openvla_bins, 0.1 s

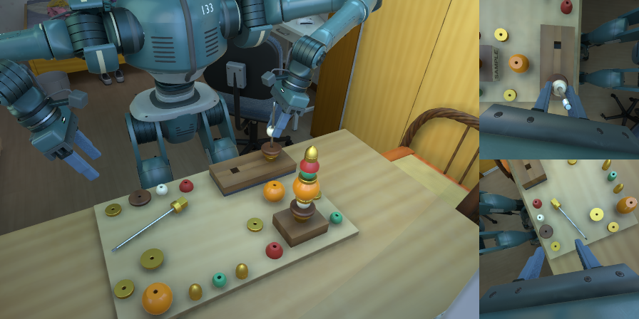R -303 8 689, 41 65 64, 26 59 -76, 60. L 90 -80 873, -33 79 51, -27 -60 76, 28. Base. Camera 1404, 0 -79 -62

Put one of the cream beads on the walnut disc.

128 128 128 128 128 128 140 128 135 133 128 128 128 41 128 128 128
